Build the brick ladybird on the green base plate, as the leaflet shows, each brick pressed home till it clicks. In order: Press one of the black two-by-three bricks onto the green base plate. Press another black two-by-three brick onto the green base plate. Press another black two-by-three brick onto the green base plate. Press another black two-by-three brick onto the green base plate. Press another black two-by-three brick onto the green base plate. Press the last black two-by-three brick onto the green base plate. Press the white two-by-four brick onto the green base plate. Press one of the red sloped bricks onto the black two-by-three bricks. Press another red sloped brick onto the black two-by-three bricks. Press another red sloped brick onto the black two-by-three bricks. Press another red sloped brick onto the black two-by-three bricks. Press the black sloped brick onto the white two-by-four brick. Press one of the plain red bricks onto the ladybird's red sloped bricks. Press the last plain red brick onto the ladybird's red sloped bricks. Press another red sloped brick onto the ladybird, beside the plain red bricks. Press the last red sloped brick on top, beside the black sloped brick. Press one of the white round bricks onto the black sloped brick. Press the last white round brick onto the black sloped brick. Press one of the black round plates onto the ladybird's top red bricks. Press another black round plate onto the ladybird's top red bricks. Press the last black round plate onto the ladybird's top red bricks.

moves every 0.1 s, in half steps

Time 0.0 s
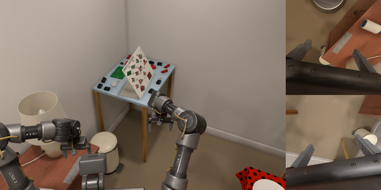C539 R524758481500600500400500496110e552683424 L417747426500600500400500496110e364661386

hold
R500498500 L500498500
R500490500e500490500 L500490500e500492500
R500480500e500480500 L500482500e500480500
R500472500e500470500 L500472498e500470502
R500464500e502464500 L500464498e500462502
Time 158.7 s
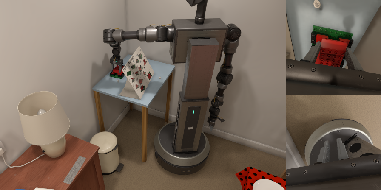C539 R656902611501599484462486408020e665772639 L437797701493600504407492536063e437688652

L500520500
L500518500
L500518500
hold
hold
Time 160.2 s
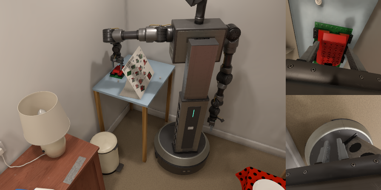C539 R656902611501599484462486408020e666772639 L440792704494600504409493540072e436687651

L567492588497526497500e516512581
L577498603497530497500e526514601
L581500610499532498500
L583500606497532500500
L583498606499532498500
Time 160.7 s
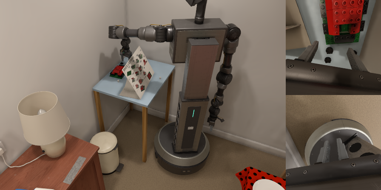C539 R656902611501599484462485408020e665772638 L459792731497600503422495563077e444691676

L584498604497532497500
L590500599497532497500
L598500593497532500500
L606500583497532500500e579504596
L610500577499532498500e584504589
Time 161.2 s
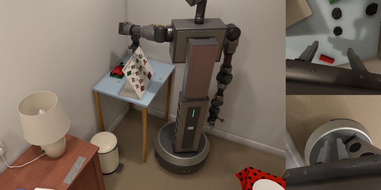C539 R656901611501599484462485409020e665772639 L481792752499600501441498581077e461695702

L612500573499534498500e590504584
L606508565497530500500e596508576
L573530545497520500500
L539548524500510500500
L510540505
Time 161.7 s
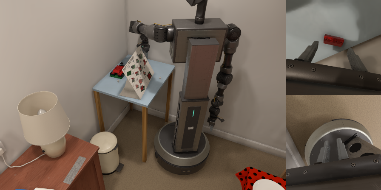C539 R656902611501599484462485408020e665772638 L503798767500600499460501592077e482699718

hold
L497500500
hold
hold
hold
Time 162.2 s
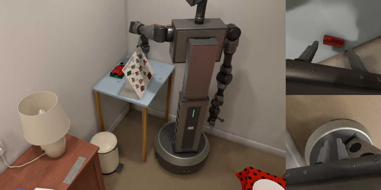C539 R656902611501599484462485408020e665772638 L503799767500600500460500592077e482700718

L500532500
L500560500
L502558499
L498534501500500500475
L500514500
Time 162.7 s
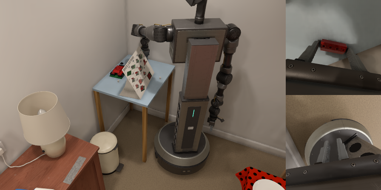C539 R656902611501599484462485408020e665772638 L503809767500600500460500592076e487706718

hold
hold
L500498500
L500486500
L500468500
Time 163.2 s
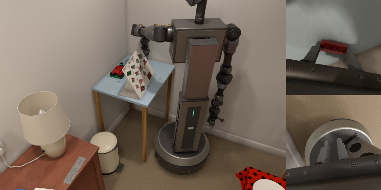C539 R656902611501599484462485408020e665772638 L503809766500600500460500592062e486706718

L500438500
L493418495500498500500
L464422473500486500500
L432444448499474498500e416460451
L406470430499464498500
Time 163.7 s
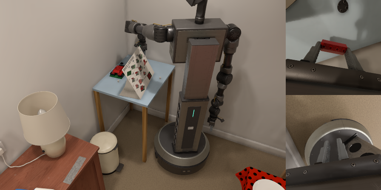C539 R656902611501599484462485408020e665772638 L494791760500600500449500586062e473696712

L400490423499460498500
L396500421500458500500
L396502421500460500500
L396502418500458500500
L396500418500458500500
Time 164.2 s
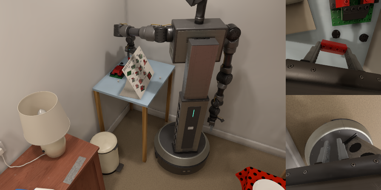C539 R656902611501599484462485408020e665772639 L467791739500600500421500561062e452694690

L394500419498458501500
L397500422497460500500e458482420
L416500435500468500500
L436500452500474500500
L467502473500486500500
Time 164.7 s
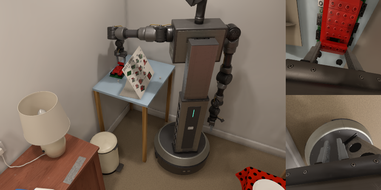C539 R656902611501599484462486408020e665772638 L446791723500600500407500537062e442691672

hold
L500500500
hold
hold
L501516502
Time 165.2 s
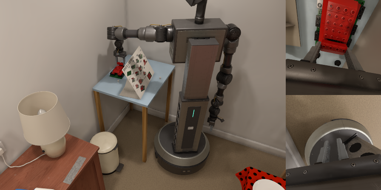C539 R656902611501599484462485408020e665772638 L445791722500600500406500535062e441691670

L501530502
L503530500498500501500
L500518500
hold
hold
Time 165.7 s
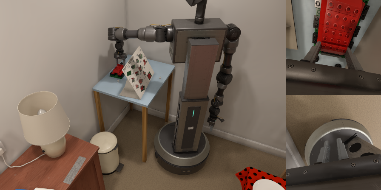C539 R656902611501599484462485408020e665772638 L445797722500600499406500535062e443694672

hold
L500500500
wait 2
L500502497500498497500
hold
L500504500
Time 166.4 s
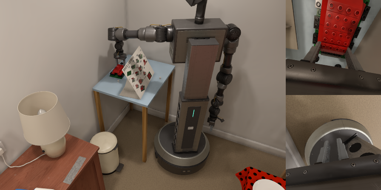C539 R656902611501599484462485408020e665772638 L445797722501600499406501534062e442694672

L500506500
L500506500
L500508500
L500512500
L502516499
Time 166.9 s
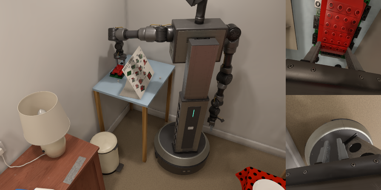C539 R656902611501599484462486408020e665772638 L445798722501600500406501535062e443694672

L502520499
hold
hold
L500508500
L500502500500500500510
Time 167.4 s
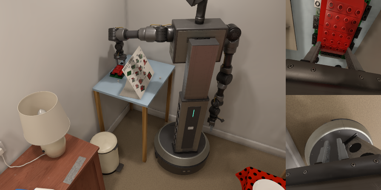C539 R656902611501599484462485408020e665772638 L445798722500600499406501535062e443695672

L500500500
hold
hold
L502496499
L499478498
